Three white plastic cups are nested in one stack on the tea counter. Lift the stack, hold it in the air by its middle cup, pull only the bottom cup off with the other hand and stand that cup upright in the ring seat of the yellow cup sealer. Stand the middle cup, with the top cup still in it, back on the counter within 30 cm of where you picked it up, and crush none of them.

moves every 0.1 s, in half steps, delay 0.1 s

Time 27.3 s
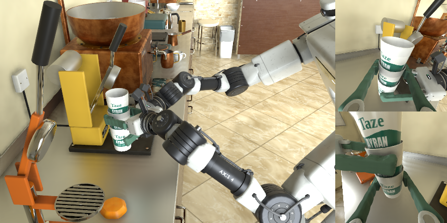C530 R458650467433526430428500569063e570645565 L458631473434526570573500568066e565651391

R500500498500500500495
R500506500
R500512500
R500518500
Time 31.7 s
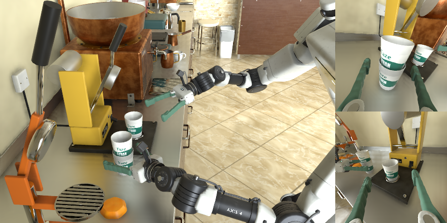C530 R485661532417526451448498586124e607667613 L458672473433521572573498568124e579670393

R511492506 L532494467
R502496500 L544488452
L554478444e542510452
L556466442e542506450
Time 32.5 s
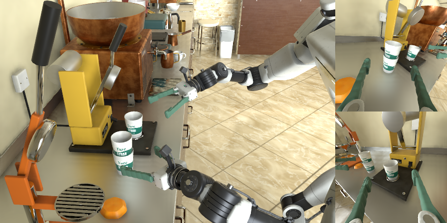C530 R487659534417526450448498585124e609666616 L476661453433521571573498569124e593672375

R500500502 L509488491
hold
hold
hold
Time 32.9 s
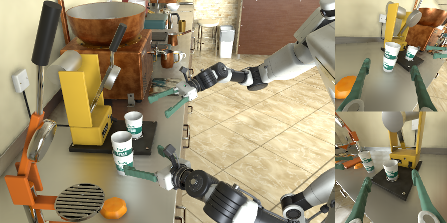C530 R487659534417526450448498585124e609666616 L478659451433521571573498569124e595671373

L500500500
R500500500
hold
hold
hold
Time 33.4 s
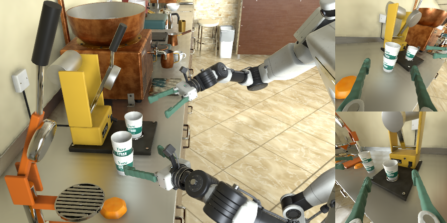C530 R487659534417526450448498585124e609666616 L478659451433521572573498568124e595671373

hold
hold
hold
hold
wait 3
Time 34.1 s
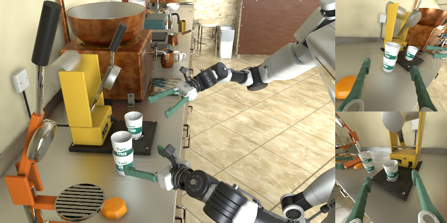C530 R487659534417526450448498585124e609666616 L478659451433521572573498568124e595671373

done
